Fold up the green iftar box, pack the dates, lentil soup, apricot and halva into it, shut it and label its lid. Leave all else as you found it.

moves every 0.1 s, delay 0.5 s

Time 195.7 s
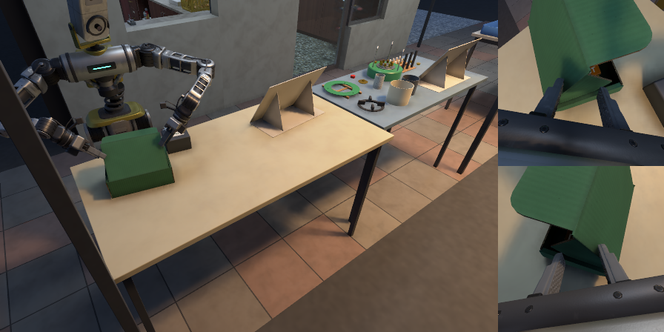C539 R355681497560577524572462442050e254650508 L411681520440576475511538592051e452635606

hold
R498492499 L508500503
R496476498e497487497 L522500509
R497461499501500500540 L528502512502491502540
R502453502502501502540 L519507509507472508540
R512454508503504506540 L510510506510457512540
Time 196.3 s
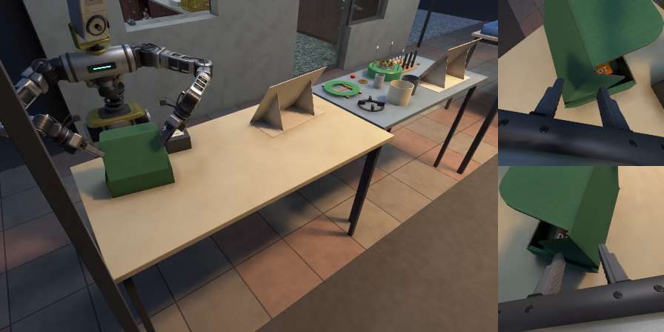C539 R358675491560577524572462442050e260647505 L414676514440576476511538592051e450632599

R525464516507508511527 L508511505511452513526
R533477521509511514500 L508511505511453513500e506491534
R535491522509512515500 L508510505510457512500e504486525
R534499521508512515500 L508508505509460511500
R533501520507512515500 L507508506509463511500
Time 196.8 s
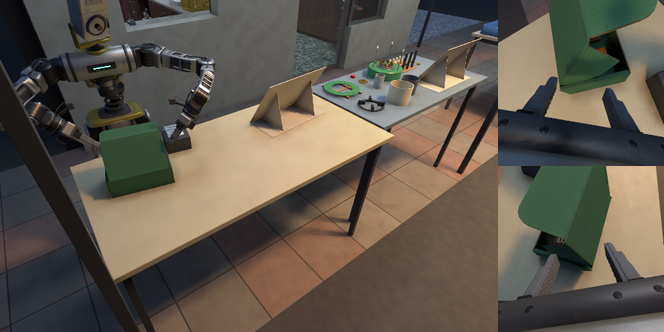C539 R357661490559577524572464441084e261641503 L423677517442575468492534594084e452633607

R531501519506512514500 L507509506508466510500
R530501519505511513500 L507509506508466510500
R530504519505512513500 L507509507509465510500e500505504
R531506520505512514500 L508510508509463510500e499516503
R528510518504511513500 L503515505507469508500e497524496
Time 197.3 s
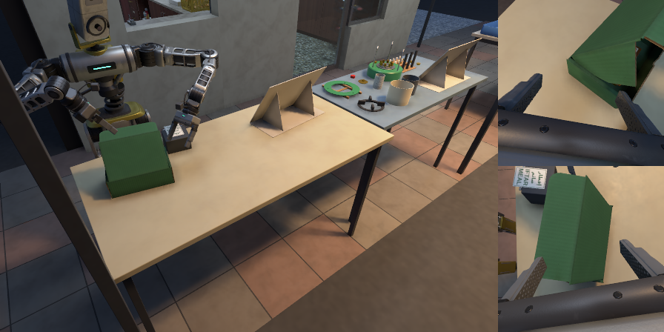C539 R373650501543586526565491424110e284630498 L427683520465573441419508558110e455629623

R520518513502508509500 L492524498503484505500e496523488
R510519506501504504500 L486527494501495502500
R503510501 L491519496
R501503500500500500500 L498512499
L500511501
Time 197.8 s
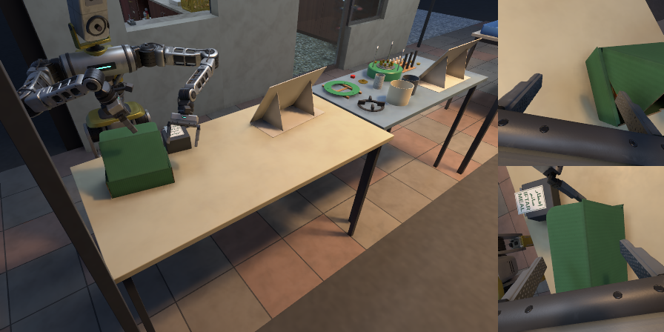C539 R390651512524593528545515412110e308624502 L430688524492578438401486495110e455631626

R500500500 L500509500
L500508501
hold
hold
hold
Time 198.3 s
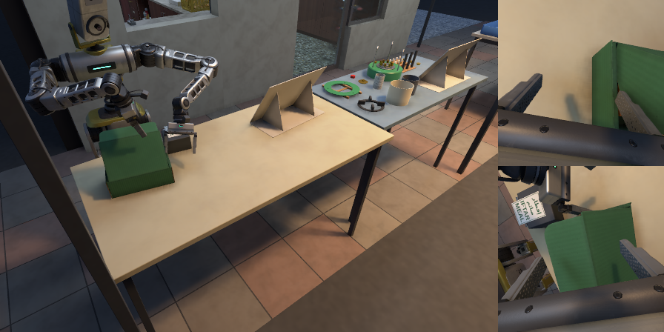C539 R396658516518594528537520409110e316624505 L427698523498580440404482480110e454639622

hold
hold
hold
hold
R501513497
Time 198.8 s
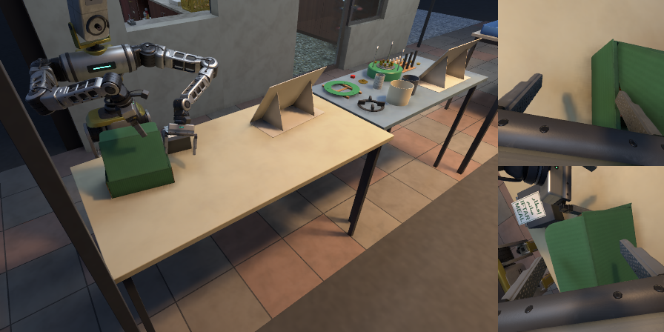C539 R395658516518594528537520409110e316624505 L427699523496579438404480480110e453639623

R501526497
R498532504
R496531512
R495530514
R495528512499500500500
R498525504495500498500
R501522497490500496490
R502518494487500495500
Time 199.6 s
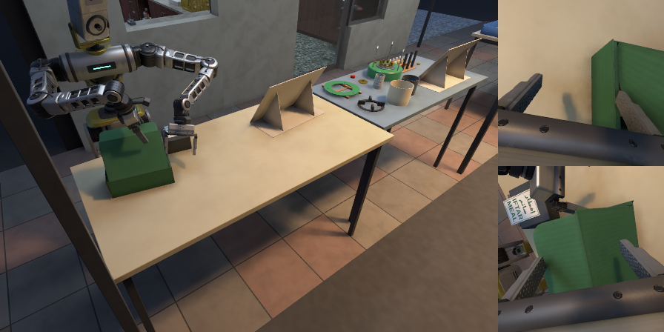C539 R395667516518594528537520409110e315629505 L427699523496579438404480480110e453639623

R502513494486500495482
R503509493486500495500
R503507491487500495486
R504505490488500495500
R504505491491500496497
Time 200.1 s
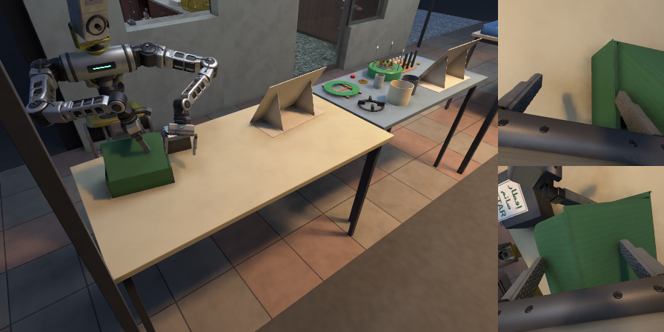C539 R394681520521596520538511408103e310636504 L427699523496579438404480480110e453639623

R503504493495501498500
hold
R501501497499500500500
hold
R500501498498500500500
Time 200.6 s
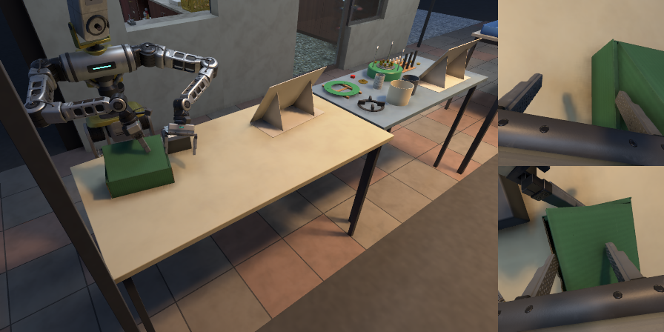C539 R395685517531595497538485409071e308636503 L427699523496579438404480480110e453639623

R499505499496500499500
R499508502494500498500
R498509504
R497510506501500501505
R497511507505500502500
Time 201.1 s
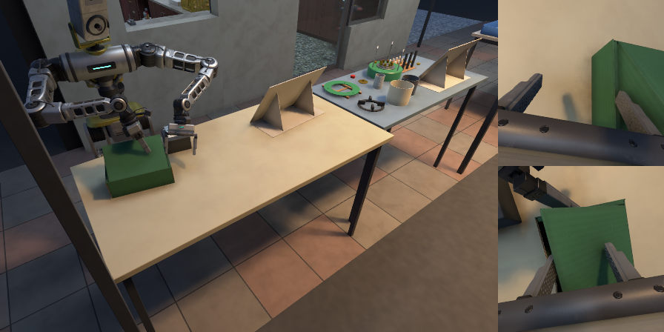C539 R396686516533594493537480409069e307636502 L427699523496579438404480480110e453639623

R497510507507500503515
R497508509510500504500
R496507510512500505515
R495508512511500504500
R496510511507500503500
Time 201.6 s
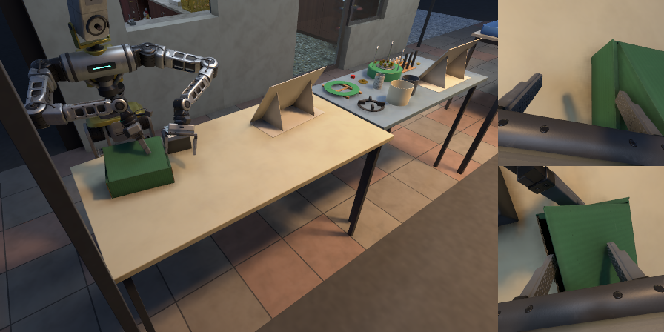C539 R394689518535593488537475410075e307637502 L427699523496579438404480480110e453639623

R497511509505500503500
R498512505503500502500
R499512502501500500500
R500510501499500500500
R500507501
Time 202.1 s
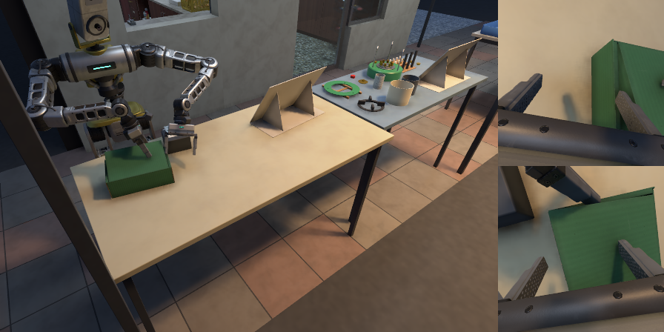C539 R393693522529596502537491408106e307640503 L427699523496579438404480480110e453639623

R500506501
hold
hold
R500490501 L501493501
R499476501 L501478501
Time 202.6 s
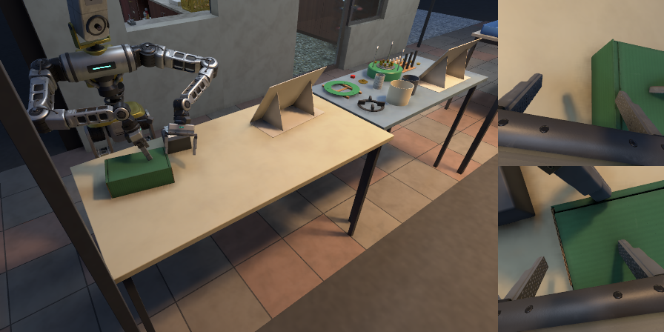C539 R392697524529596502537491408105e306643504 L427699523496579438404480480110e453639623

R498460498501501500500 L500460500
R494451497501504500500 L500450502501500498500
R488449493500508500500 L502447504501499498500
R481452489499511501500 L504447506502497499500e503477504
R473456485499515501500 L505449511502496498500
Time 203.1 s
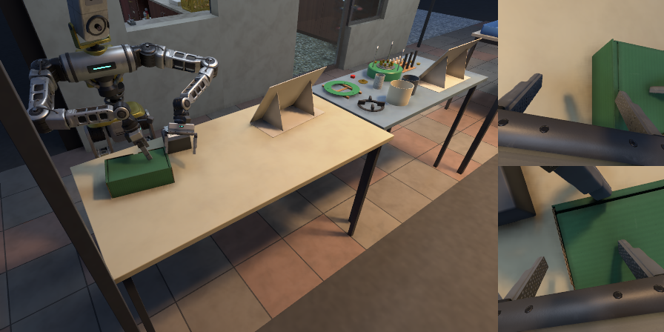C539 R392695524528596503537491408105e307643504 L427697523497580440404481480110e454639623

R468461482499518500500 L506450515503495497500
R463467480499521499500 L508452519504493497500
R460471478499523499500 L510452521504492497500
R459473477499524498500 L511453522504492496500
R459473476498524497500 L510453523504492496500
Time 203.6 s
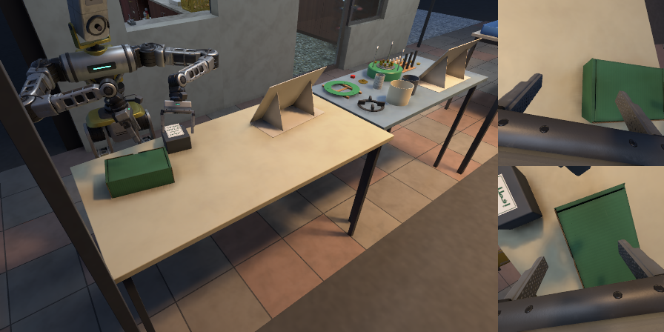C539 R385669520528596498524491403105e303630500 L428669526501581441404484477110e455629624

R458474476498524497500 L510453522503492496500
R458474476498523496500 L510454521503492496500
R458473476498523495500 L509462518503493497500
R458473476498523495500e462489510 L506472513502495497500e498486498
R459473477498523494500 L504485507
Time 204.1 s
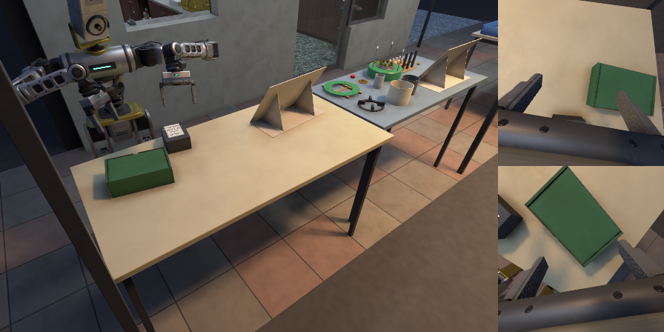C539 R364652508528595484482489402105e285621497 L433643537514584448407492464110e455620627

R458473477498523493500 L501495502
R458474476498523492500
R459474477498522492500
R466478481498518493500
R475484486498513494500
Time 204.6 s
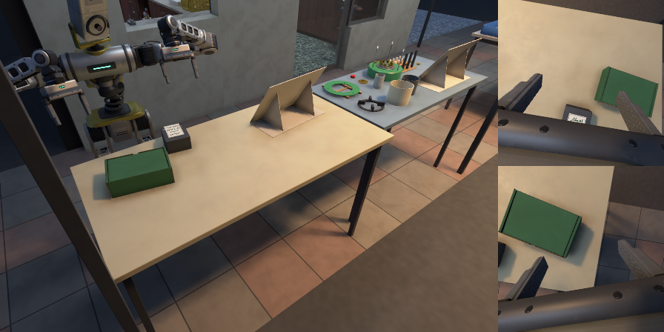C539 R341637494526591469441490420105e263615500 L437622547525585453412500453110e454612627

R487491492499507497500
hold
hold
hold
hold
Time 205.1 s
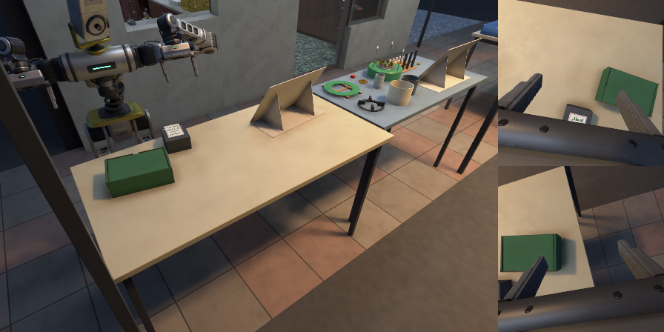C539 R321624483525586456414499449105e246614508 L437622547525585454412500453110e454611627

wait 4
B499500503
B496500513
B493500526
R501500502 L501500502500499500500 B490500540
L501500502 B487499552
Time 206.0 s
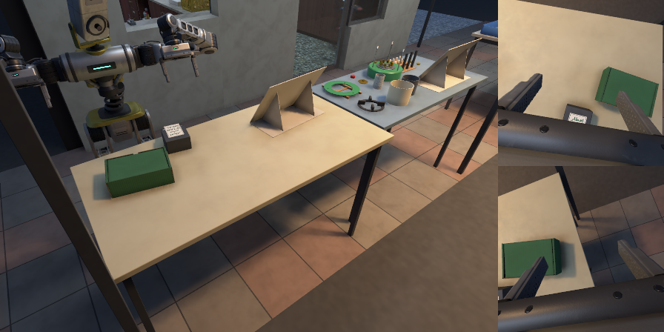C539 R319622482525585454412500452105e244614509 L437622547525585454412500453110e454611627

R501500500 B484499561
B483499568
R501500501 L500500501 B482499572
B481499574
R500500500 B481499573
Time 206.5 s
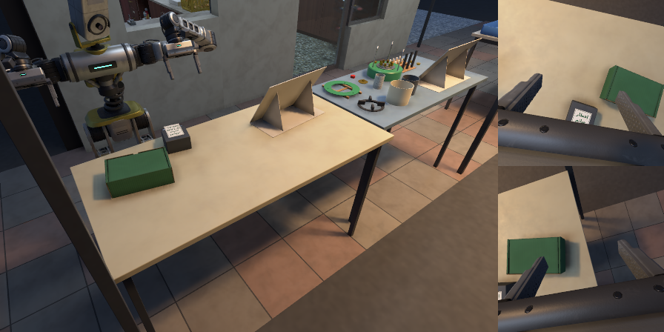C539 R327622484528586456416500446105e250614506 L440622557528585456416500446110e451611639

B483498569
B485499562
B487499552
B489500541
R499500500 B492500529
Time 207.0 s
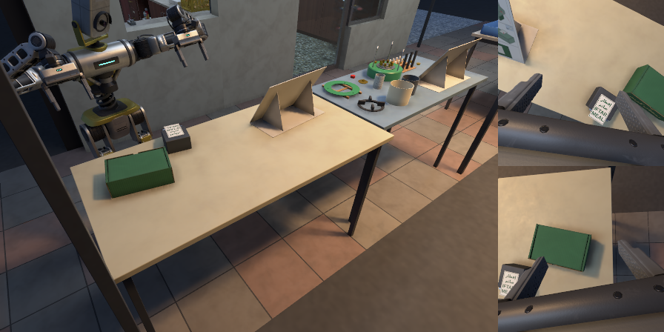C539 R354622496538586465433500426105e274614497 L444622596539585465433500426110e434611678

R499500499 L500500499 B496500516
R499500498 L500500498
hold
hold
hold
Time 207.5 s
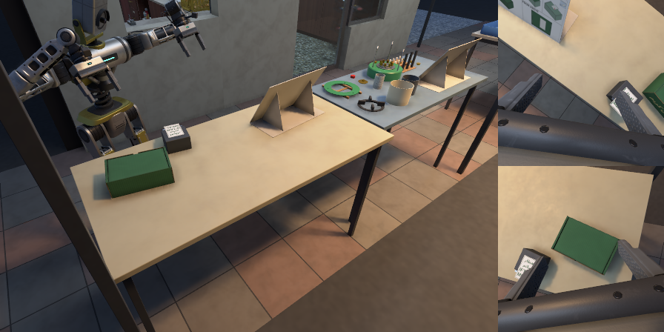C539 R373622512545586474450500413105e295614495 L439622629546585474451500413110e412611706

L500500500
hold
hold
hold
L497512494496499503460
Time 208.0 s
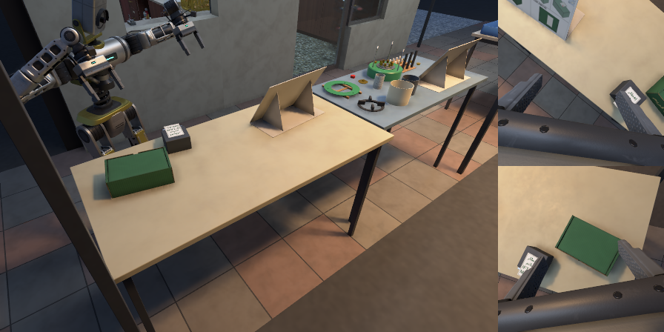C539 R375622513546586475453500412105e298614495 L438622633546585475453500412110e409611709

L494526487491498506460
L492540480486496509460
L489548476483494511475
L486550474482494512500
L484549473481493513500
L482549472481492514500
